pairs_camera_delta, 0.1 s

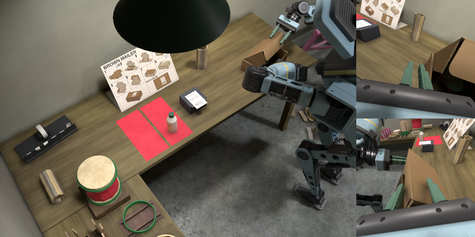R 515 -416 1981, -61 79 -5, -76 -56 35, 53. L 415 -240 1923, -78 -13 62, 51 -71 49, 14. Base. Camera 1531, -3 -59 -81

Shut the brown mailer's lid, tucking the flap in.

R: position x=+10 y=+16 z=+10 rotation rx=+6.1 ry=-5.2 rz=+4.2 grip=-1 | L: position x=-31 y=+6 z=-8 rotation rx=+0.0 ry=-0.1 rz=+0.0 | base forward=+0 left=+0 turn_left=+0.0
